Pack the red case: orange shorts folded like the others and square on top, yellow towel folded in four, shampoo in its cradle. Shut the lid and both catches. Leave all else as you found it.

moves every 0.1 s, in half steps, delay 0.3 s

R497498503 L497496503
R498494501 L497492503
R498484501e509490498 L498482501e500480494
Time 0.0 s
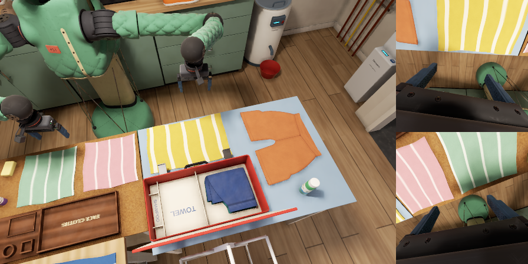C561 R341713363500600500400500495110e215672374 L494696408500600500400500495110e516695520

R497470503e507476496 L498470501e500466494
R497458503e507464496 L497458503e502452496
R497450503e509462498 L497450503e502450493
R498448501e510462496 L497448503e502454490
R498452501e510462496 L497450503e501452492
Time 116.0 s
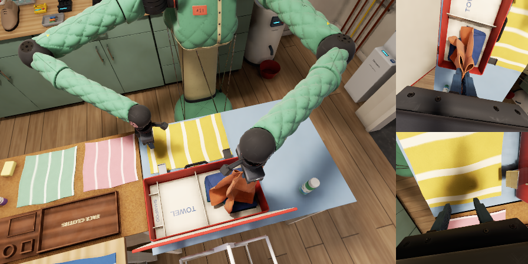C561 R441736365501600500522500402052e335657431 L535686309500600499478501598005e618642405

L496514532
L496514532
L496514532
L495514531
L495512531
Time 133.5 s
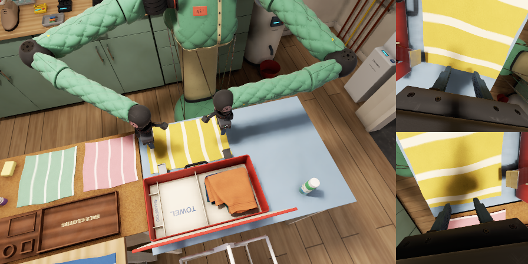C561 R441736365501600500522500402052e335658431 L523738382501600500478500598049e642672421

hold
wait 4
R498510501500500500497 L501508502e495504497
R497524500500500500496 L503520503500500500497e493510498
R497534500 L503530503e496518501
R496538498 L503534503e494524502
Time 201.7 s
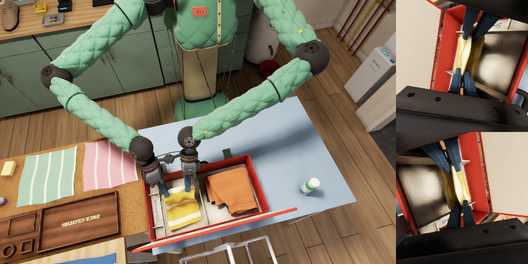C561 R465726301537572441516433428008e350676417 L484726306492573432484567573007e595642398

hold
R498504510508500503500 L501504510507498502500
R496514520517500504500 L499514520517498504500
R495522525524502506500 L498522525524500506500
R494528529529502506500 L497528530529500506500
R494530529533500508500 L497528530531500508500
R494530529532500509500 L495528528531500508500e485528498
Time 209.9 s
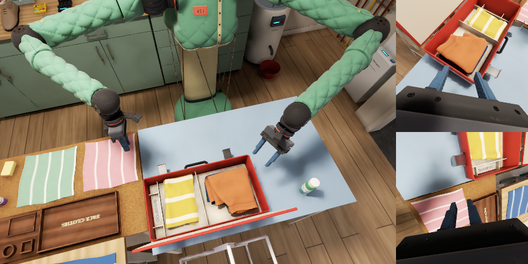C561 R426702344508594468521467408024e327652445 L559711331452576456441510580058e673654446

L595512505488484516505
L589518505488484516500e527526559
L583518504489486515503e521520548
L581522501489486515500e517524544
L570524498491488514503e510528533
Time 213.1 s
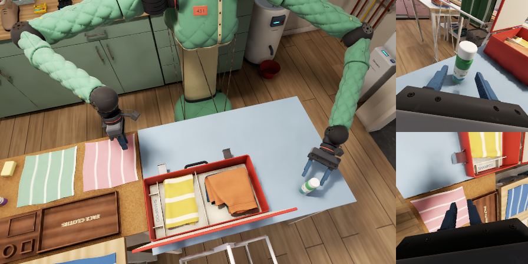C561 R424703345508594467521466408024e326651448 L614738315451542424416501554058e684682474

L492502491500500500496e482516479
L495502494e484514482
L497500497
hold
hold
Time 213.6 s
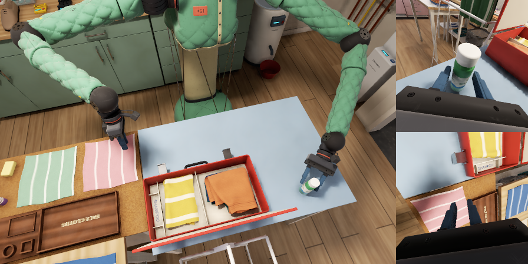C561 R424702345508594467521466408024e326651448 L610741310451543424416500554050e680685468

L500496503500500500495
hold
L500496503498500501495
hold
L500498503
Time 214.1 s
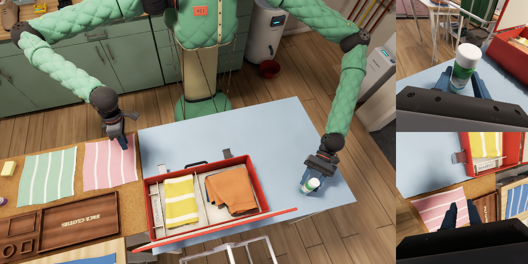C561 R424702345508594467521466408024e325651448 L610741310451543424416500554045e680685467

hold
L500498503500498500490
hold
hold
hold
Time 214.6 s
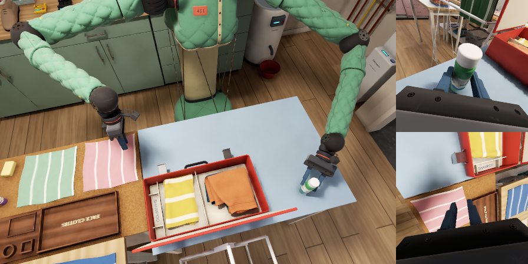C561 R424702345508594467521466408024e325651448 L610741310451542424416500554039e679686467

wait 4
L500490503
L500482503
L500472503
L500468506
L500464506
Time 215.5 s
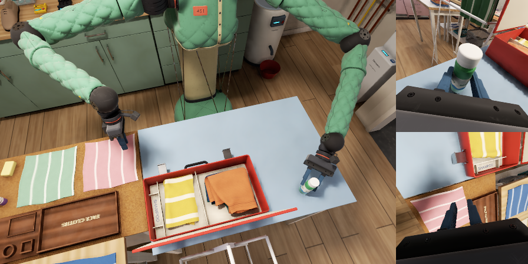C561 R424703345508594467521466408024e326651448 L610740310452542423415500553038e680684467

L498462504
L497464505
L495462507500502500500e499484490
L491460508500504497500e499482490
L485460510498506494500
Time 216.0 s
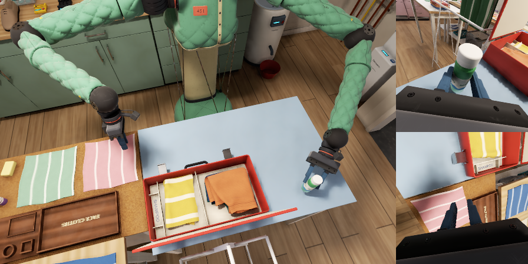C561 R424702345508594467521466408024e325651448 L610733310452542423415500553038e682679467

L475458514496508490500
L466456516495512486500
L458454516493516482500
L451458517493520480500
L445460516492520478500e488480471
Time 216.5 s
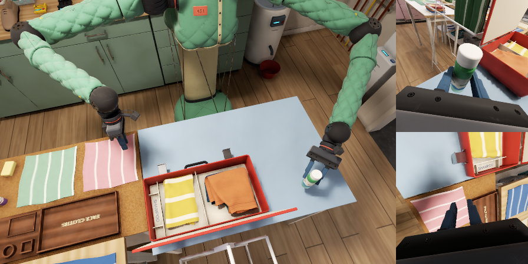C561 R424702345508594467521466408024e325651448 L605722312450544425419506558038e683672467

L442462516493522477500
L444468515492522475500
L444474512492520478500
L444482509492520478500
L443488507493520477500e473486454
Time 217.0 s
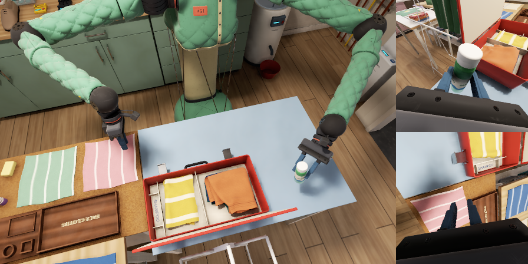C561 R424703345508594467521466408024e325651448 L591712316446549432434526571038e683665463

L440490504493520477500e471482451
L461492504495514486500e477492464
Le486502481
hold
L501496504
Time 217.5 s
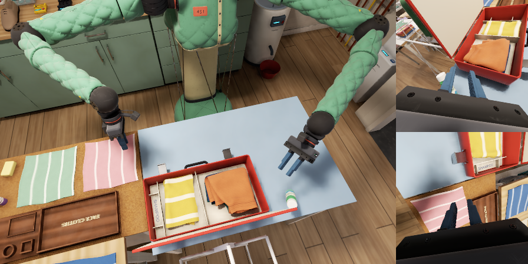C561 R424703345508594467521466408024e326651448 L575709317445556438455543578030e678660455

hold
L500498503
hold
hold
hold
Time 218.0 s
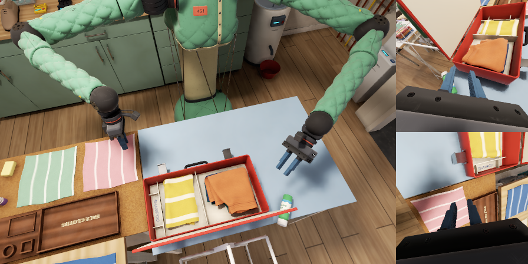C561 R424702345508594467521466408024e326651448 L575709317445556439456543579030e678659454

L507500496506494500505
L512506489513486499510
L515510484517480498500
L517512483520478499505
L520516480524474497500
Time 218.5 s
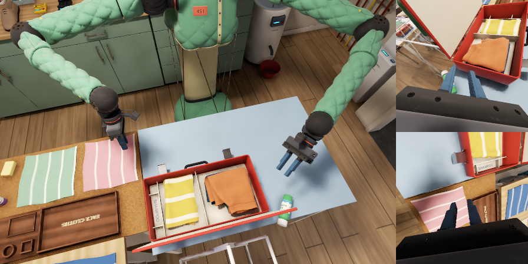C561 R424702345508594467521466408024e325651448 L576710316447558439454541579039e677659453

L521520479527472498505
L520522477526472499500e465486454
L520522477526472499505e463490455
L518522479524474497500e462498456
L514522480523476499503e458498452
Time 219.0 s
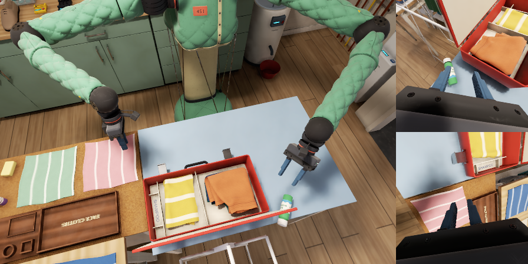C561 R424703345508594467521466408024e326651448 L580715310462572442437525573050e673656447

L511528480520478499500
L511528480519480497500
L510534481519480497500
L510540481518480500505
L508542479518482500500
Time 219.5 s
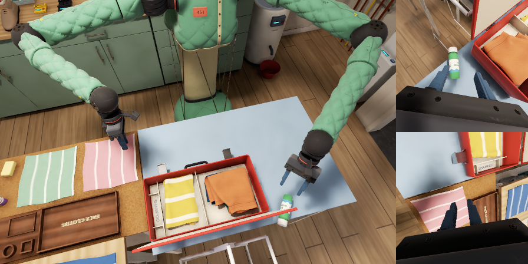C561 R424703345508594467521466408024e326652448 L584723303475584452421511561058e665653437

L508542479517482498503
L505538482514484498500
L505536485511486498500e452518463
L506532489510488499500e455516467
L505522493507492499500
